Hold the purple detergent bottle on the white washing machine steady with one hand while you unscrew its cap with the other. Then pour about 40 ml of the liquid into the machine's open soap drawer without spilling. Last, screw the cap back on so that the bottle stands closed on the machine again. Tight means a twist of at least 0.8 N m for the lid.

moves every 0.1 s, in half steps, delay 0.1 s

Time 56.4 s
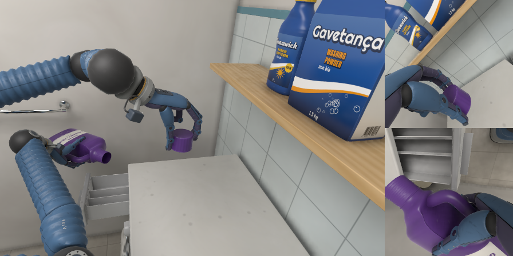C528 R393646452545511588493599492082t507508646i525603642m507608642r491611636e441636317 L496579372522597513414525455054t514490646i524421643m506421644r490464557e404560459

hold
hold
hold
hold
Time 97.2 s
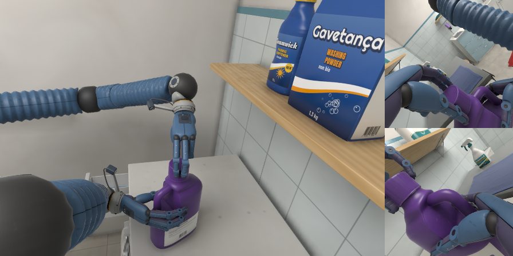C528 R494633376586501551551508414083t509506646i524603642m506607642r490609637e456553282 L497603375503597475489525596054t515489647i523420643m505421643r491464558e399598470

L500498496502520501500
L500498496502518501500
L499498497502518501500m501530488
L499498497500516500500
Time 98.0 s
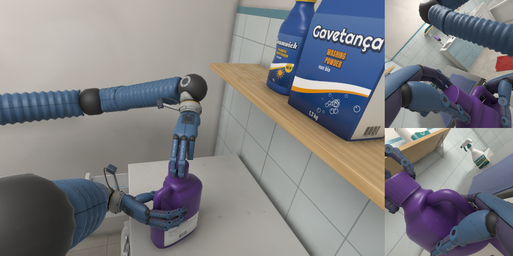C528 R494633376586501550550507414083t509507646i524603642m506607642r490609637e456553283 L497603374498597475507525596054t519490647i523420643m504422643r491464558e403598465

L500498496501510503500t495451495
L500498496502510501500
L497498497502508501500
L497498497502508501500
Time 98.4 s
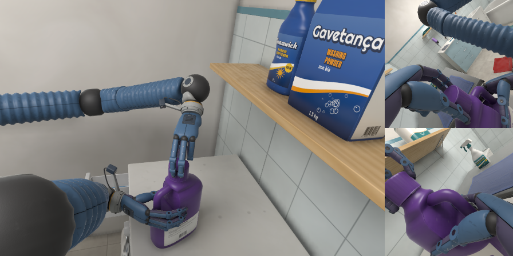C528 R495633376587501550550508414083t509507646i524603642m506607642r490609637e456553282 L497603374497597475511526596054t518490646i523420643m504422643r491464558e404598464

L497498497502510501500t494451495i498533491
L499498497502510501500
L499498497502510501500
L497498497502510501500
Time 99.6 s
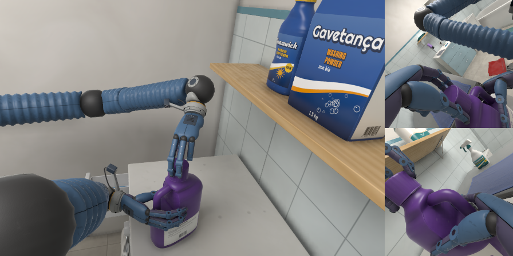C528 R495633376587501549549508413083t509507647i524603642m506607642r490609637e456554283 L497602374495597475520526595055t518490646i524420643m504421643r491464558e406597461

hold
Lt493451495
R497494497
hold
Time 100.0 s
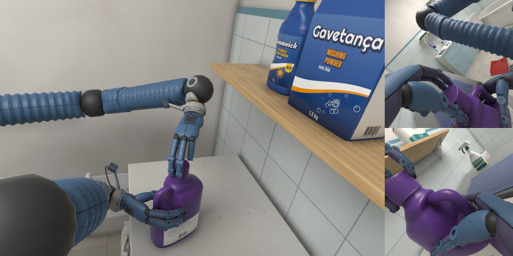C528 R495632376588502547547508412083t509507646i524603642m505607642r490609637e456554283 L498602374495596474517527595055t515490646i525420643m505420644r491464558e405597462

R497492497500500500500 L497496497
hold
R498494499
R499494497
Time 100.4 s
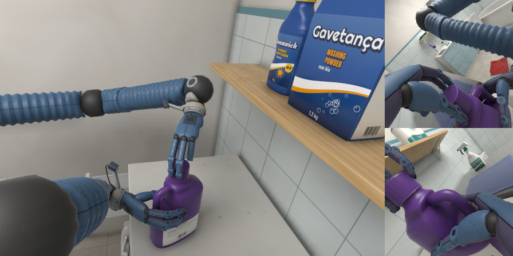C528 R495632376589502545545508411083t508507646i523603642m505607642r490609637e456555284 L497603374495596474517527595054t514489646i525420643m505420644r491464558e405597462

hold
R499498497t503527501i499480501m501488500r500495501 L497496497t498476500i497517497m501517495
Rt501500500i500500501m500500501r500500501 Lt500501500i500501500m500501500
R497496497t500499499i500501500m500501500r500501500 Lt500501501i500499500m500499500
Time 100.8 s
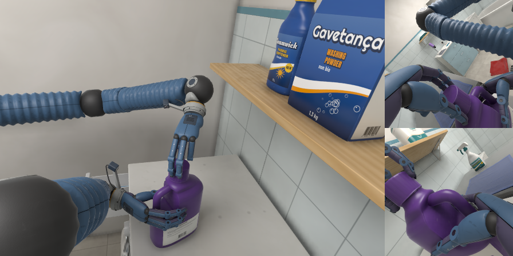C528 R495632376589502545545508411084t509506646i524603642m505607642r490609637e456555284 L497602374495596474517527595055t514489646i525420643m505420644r491464558e405597462

Rt499498497
Rt499498498i500501500m500501500r500501500 Lt499498499i500499500m501499500
R499498497t500500498r500501500 Lt499499498i500499500m500499500
Rt500495500i500504500m500502500r500503500 Lt499504498i500495500m500495500r500500501
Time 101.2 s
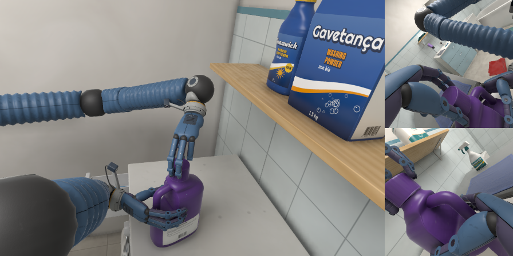C528 R495632376588502547547508412088t509504645i524606642m505609642r489611637e456554283 L497602374495597475519526595060t514493646i525419643m505418644r491464558e406597461

Rt503481498i500505500m501502500r500501500 Lt500519497i499490499m501489498r500502505
Rt505474496i499504500 Lt501527495i499486499m502483497r500504508
Rt505478495m501500500 Lt503523495m501489498r500504508
Rt503487496 Lt502511497m501496499r500502506
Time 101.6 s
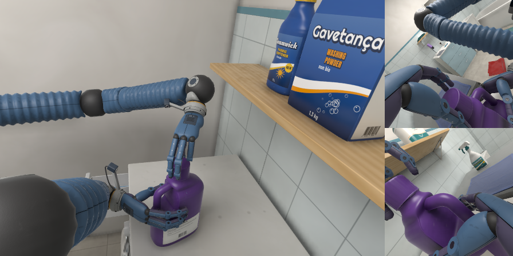C528 R495632376588502547547508412109t511487643i524611642m506611642r489613637e456554283 L497602374495597475520526595089t514511643i524408643m506407643r491466563e406597461

Rt502494498 Lt501502500m500501500r500500504
Rt501497499r500499501 Lt500498502r500500503
Lt499497501
Rt500499500
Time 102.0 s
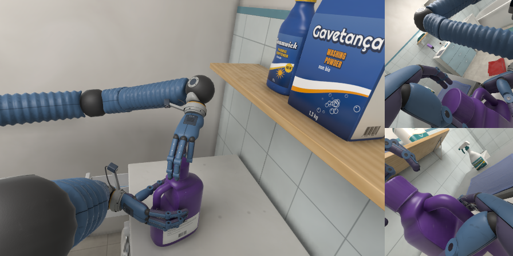C528 R495632376588502547547508412116t515474639i523611642m506611642r489612637e456554283 L497603374495597475520526595103t516520641i524403643m506402642r491468569e406597461

Lt500498500
Lt500498500i499500500
Lt500498500
Lt500497500
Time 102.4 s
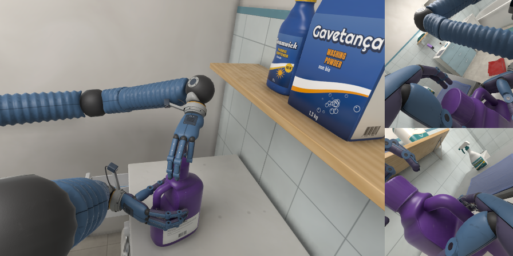C528 R495632376588502547547508412116t515473639i523611642m506611642r490611638e456554283 L497603374495597475520526595100t515518642i524403643m506403642r491469570e406597461

hold
R494496487501498498500 L497484497
R488496470501496498500 L497460497
R472494457500496500500 L494434498500496500500
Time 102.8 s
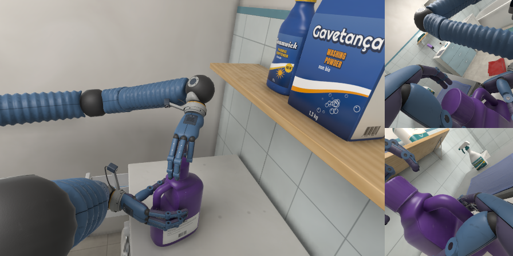C528 R494632375588502548548508412116t515473639i523611642m506611642r490611638e456554283 L497602374495597475520526595097t515515642i523403642m506403642r491469570e406597461

R450492451 L487418501500488500500e497462507
R432488448e498490482 L476422506500478500500e484466526
R420486446e490466505 L468438511501470498500e468478544
R418486447e486458514 L464456516501464498500e458486553
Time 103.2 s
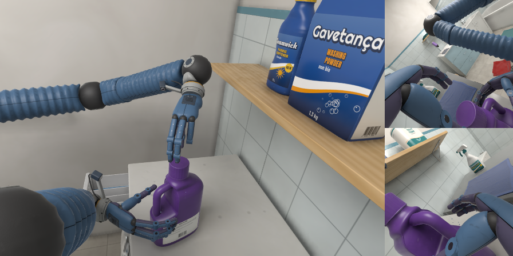C528 R485632366587502550549508413116t515473639i523611642m506611642r490611638e456551277 L495587375497597475511526596097t515515642i523403642m506403642r491469570e405589464

R421486450e477444536 L463460518498464499500e456486554
R434488455e469436552 L464462516498464499500
R452488464e469444552 L466464515500466500500
R469494475e480468535 L470468510500472500500
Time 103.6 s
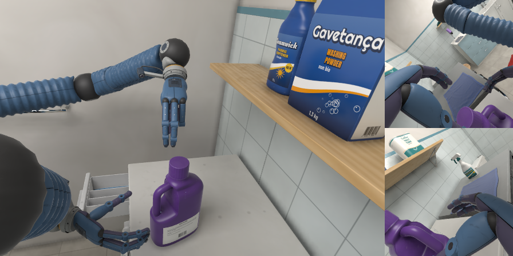C528 R469629355587502550550507413116t515473639i523611642m506611642r490611638e451538283 L488579379504597475486526596097t515515642i523403642m506403642r491469570e395585476

Re490488520 L479474505500478500500
R498498495 L489484500500486500500
hold
hold
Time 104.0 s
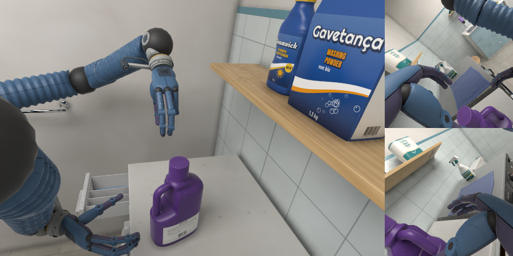C528 R465629352587502549549508413116t515473639i523611642m506611642r490611638e448534287 L484574381508597476470526592097t515515642i523403642m506403642r491469570e389581482

hold
L496496499
hold
hold
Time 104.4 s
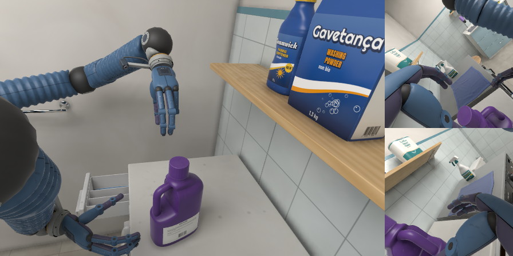C528 R465629352587502549549508413116t515473639i523611642m506611642r490611638e448534287 L484574381508597476470526592097t515515642i523403642m506403642r491469570e388581482

hold
hold
hold
hold
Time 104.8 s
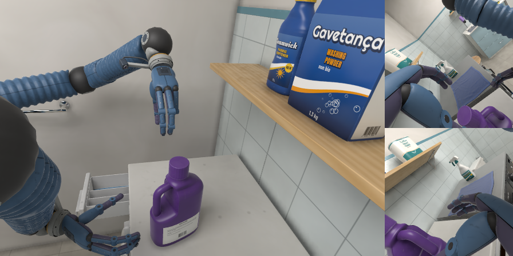C528 R465629352587502549549508413116t515473639i523611642m506611642r490611638e448534287 L484574381508597476470526592097t515515642i523403642m506403642r491469570e388581482

hold
hold
hold
hold
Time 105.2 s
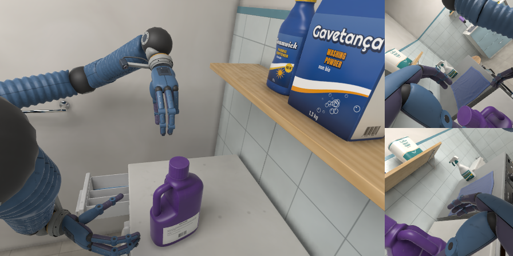C528 R465629352587502549549507413116t515473639i523611642m506611642r490611638e448534287 L484574381508597476470526592097t515515642i523403642m506403642r491469570e388581482

hold
hold
hold
hold
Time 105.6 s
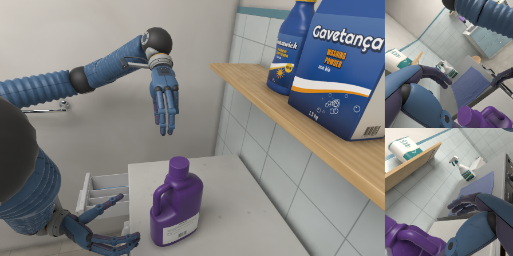C528 R465629352587502549549508413116t515473639i523611642m506611642r490611638e448534287 L484574381508597476470526592097t515515642i523403642m506403642r491469570e388581482

hold
hold
hold
hold
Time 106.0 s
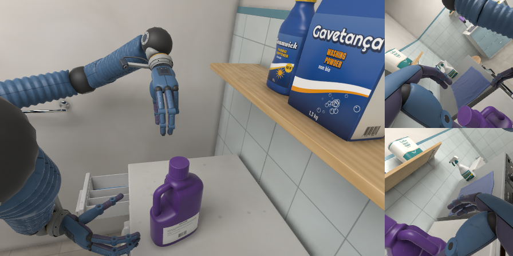C528 R465629352587502549549507413116t515473639i523611642m506611642r490611638e448534287 L484574381508597476470526592097t515515642i523403642m506403642r491469570e388581482

done
